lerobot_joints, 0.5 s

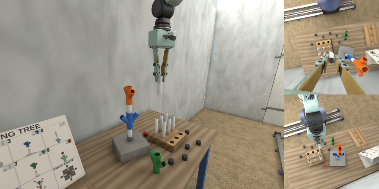R joints 8 45 82 0 53 11, 918 -125 430, 0 0 -100, 32 95 0, 25. Torso joints 157. Camera 511 494 534, 63 -73 -27, -75 -66 1
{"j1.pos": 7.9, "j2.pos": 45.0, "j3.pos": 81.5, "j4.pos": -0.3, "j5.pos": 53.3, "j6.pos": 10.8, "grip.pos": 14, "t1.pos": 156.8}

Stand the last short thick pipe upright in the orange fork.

{"j1.pos": 2.8, "j2.pos": 45.2, "j3.pos": 69.8, "j4.pos": 0.2, "j5.pos": 65.0, "j6.pos": 17.4, "grip.pos": 0, "t1.pos": 156.8}
